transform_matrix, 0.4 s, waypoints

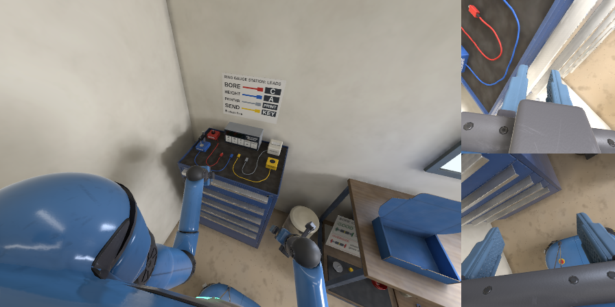R 407 -60 69, 43 17 -89, -18 -95 -27, 94. L 539 376 82, 58 13 -81, -72 -39 -57, 28. Base. Camera 105 36 767, 66 32 -68, 44 -90 0
right matrix: 0.885 -0.177 0.430 0.407 -0.272 -0.947 0.171 -0.060 0.377 -0.269 -0.886 0.069; gripper: 0.094
left matrix: 0.391 -0.719 0.575 0.539 -0.910 -0.394 0.126 0.376 0.136 -0.573 -0.808 0.082; gripper: 0.028
base: 0.000 0.000 0.000

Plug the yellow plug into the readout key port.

right matrix: 0.885 -0.176 0.430 0.407 -0.272 -0.947 0.171 -0.060 0.377 -0.269 -0.886 0.069
left matrix: 0.638 -0.461 0.617 0.588 -0.647 -0.755 0.105 0.366 0.418 -0.466 -0.780 0.082
